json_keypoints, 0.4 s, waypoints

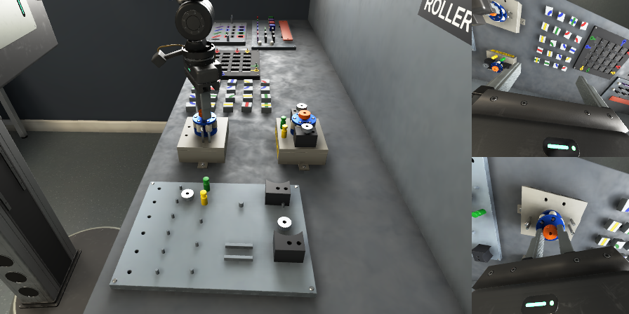R 513 -4 91, 0 0 -100, -36 93 0, 27. L 590 229 332, 0 0 -100, 0 100 0, 110. Base. Camera 573 -646 449, 2 79 -62, 100 -3 -2
{"right": {"points": [513.5, -4.8, 211.2, 521.8, -26.1, 91.1, 505.1, 17.5, 91.3]}, "left": {"points": [590.6, 229.4, 451.5, 590.5, 294.3, 331.5, 590.5, 164.3, 331.5]}, "base": [0.0, 0.0, 0.000]}

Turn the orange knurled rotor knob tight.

{"right": {"points": [513.6, -4.7, 213.0, 524.7, -33.0, 92.9, 502.6, 24.6, 93.1]}, "left": {"points": [590.2, 229.2, 451.8, 590.2, 294.2, 331.8, 590.2, 164.2, 331.8]}, "base": [0.1, 0.0, 0.000]}
